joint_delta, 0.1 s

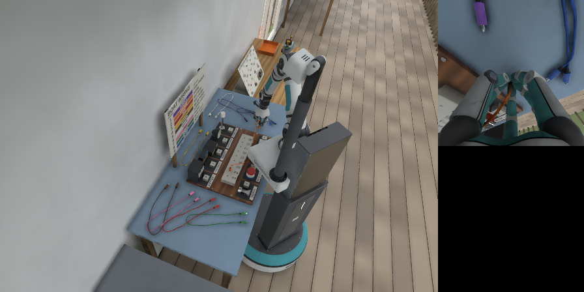R joints 17 37 120 2 26 128, 473 -124 845, -3 2 -100, -83 -55 1, 7, tips 0 -11 146, 10 -3 146, 6 9 146, -6 11 146, -11 -6 146. Torso joints 725. Base. Camera -569 867 2196, 55 -35 -76, -49 -87 4

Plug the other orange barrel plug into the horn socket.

R483479553416408596493t500503499i496501498m498497498r502495497l506504497 B500500500
